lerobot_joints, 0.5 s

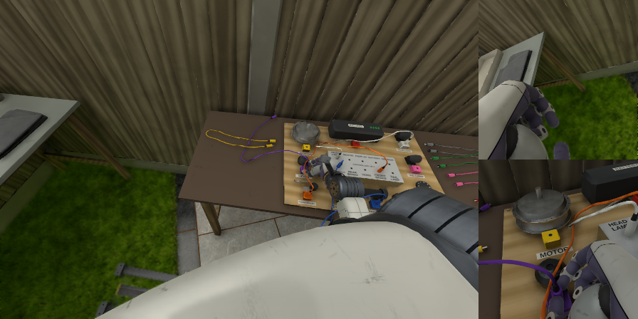R joints -28 8 30 117 23 -44 54, 391 -430 839, 56 34 -75, 48 -88 -4, 1, tips 18 36 107, 18 59 109, 7 46 62, -10 43 55, -22 42 51. L joints -19 63 51 125 73 -92 12, 390 469 1137, 0 0 -100, -100 1 0, 10, tips 17 -29 107, 18 -65 108, 6 -43 74, -10 -40 66, -21 -40 59. Torso joints 774. Base. Head -22 55. Camera 117 -27 1475, 53 -22 -82, -38 -93 0
{"right_j1.pos": -28.2, "right_j2.pos": 8.4, "right_j3.pos": 29.7, "right_j4.pos": 117.1, "right_j5.pos": 23.3, "right_j6.pos": -44.1, "right_j7.pos": 53.7, "right_grip.pos": 1, "right_thumb_x.pos": 18.0, "right_thumb_y.pos": 35.7, "right_thumb_z.pos": 106.5, "right_index_x.pos": 18.2, "right_index_y.pos": 58.5, "right_index_z.pos": 108.9, "right_middle_x.pos": 6.5, "right_middle_y.pos": 45.7, "right_middle_z.pos": 62.1, "right_ring_x.pos": -9.9, "right_ring_y.pos": 43.3, "right_ring_z.pos": 55.4, "right_little_x.pos": -21.9, "right_little_y.pos": 41.7, "right_little_z.pos": 50.6, "left_j1.pos": -18.7, "left_j2.pos": 62.6, "left_j3.pos": 50.9, "left_j4.pos": 124.8, "left_j5.pos": 73.3, "left_j6.pos": -92.0, "left_j7.pos": 12.0, "left_grip.pos": 10, "left_thumb_x.pos": 17.4, "left_thumb_y.pos": -29.0, "left_thumb_z.pos": 106.6, "left_index_x.pos": 17.9, "left_index_y.pos": -64.7, "left_index_z.pos": 107.8, "left_middle_x.pos": 6.2, "left_middle_y.pos": -43.1, "left_middle_z.pos": 74.4, "left_ring_x.pos": -9.7, "left_ring_y.pos": -40.1, "left_ring_z.pos": 65.9, "left_little_x.pos": -21.5, "left_little_y.pos": -39.5, "left_little_z.pos": 59.4, "t1.pos": 774.0, "forward.pos": 0.0, "left.pos": 0.0, "turn_left.pos": 0.0, "pan.pos": -22.2, "tilt.pos": 54.9}

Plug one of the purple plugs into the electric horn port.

{"right_j1.pos": -29.1, "right_j2.pos": 9.8, "right_j3.pos": 28.8, "right_j4.pos": 117.6, "right_j5.pos": 22.7, "right_j6.pos": -44.1, "right_j7.pos": 56.2, "right_grip.pos": 0, "right_thumb_x.pos": 18.9, "right_thumb_y.pos": 44.9, "right_thumb_z.pos": 101.7, "right_index_x.pos": 20.8, "right_index_y.pos": 45.8, "right_index_z.pos": 102.4, "right_middle_x.pos": 6.5, "right_middle_y.pos": 44.7, "right_middle_z.pos": 61.9, "right_ring_x.pos": -10.0, "right_ring_y.pos": 43.8, "right_ring_z.pos": 54.8, "right_little_x.pos": -21.8, "right_little_y.pos": 42.2, "right_little_z.pos": 50.2, "left_j1.pos": -18.7, "left_j2.pos": 62.6, "left_j3.pos": 50.9, "left_j4.pos": 124.7, "left_j5.pos": 73.3, "left_j6.pos": -92.0, "left_j7.pos": 12.0, "left_grip.pos": 10, "left_thumb_x.pos": 17.2, "left_thumb_y.pos": -28.9, "left_thumb_z.pos": 106.6, "left_index_x.pos": 17.4, "left_index_y.pos": -64.5, "left_index_z.pos": 107.9, "left_middle_x.pos": 6.1, "left_middle_y.pos": -43.2, "left_middle_z.pos": 74.1, "left_ring_x.pos": -9.6, "left_ring_y.pos": -40.2, "left_ring_z.pos": 66.3, "left_little_x.pos": -21.3, "left_little_y.pos": -39.6, "left_little_z.pos": 59.5, "t1.pos": 773.8, "forward.pos": 0.0, "left.pos": 0.0, "turn_left.pos": 0.0, "pan.pos": -22.2, "tilt.pos": 54.9}
